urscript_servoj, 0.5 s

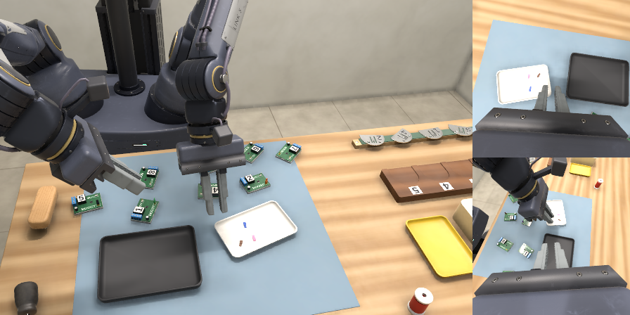R joints -19 64 32 31 -9 89 -82, 564 142 179, -20 59 -78, 89 44 11, 13. L joints 2 17 4 109 -50 36 49, 514 267 71, 45 12 -88, 25 -97 0, 13. Torso joints 382. Camera 1014 278 636, -75 3 -67, 1 100 4
servoj([-0.3270, 1.1252, 0.5610, 0.5411, -0.1496, 1.5472, -1.4328]) # right
rq_move(224) # right
servoj([0.0291, 0.2928, 0.0760, 1.8989, -0.8775, 0.6341, 0.8521]) # left
rq_move(224) # left
set_torso([0.382])

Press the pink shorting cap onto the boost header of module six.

servoj([-0.2962, 1.1756, 0.5927, 0.5479, -0.0058, 1.3393, -1.0750]) # right
servoj([0.2731, 0.3887, 0.1102, 1.7925, -0.7821, 0.5333, 0.5594]) # left
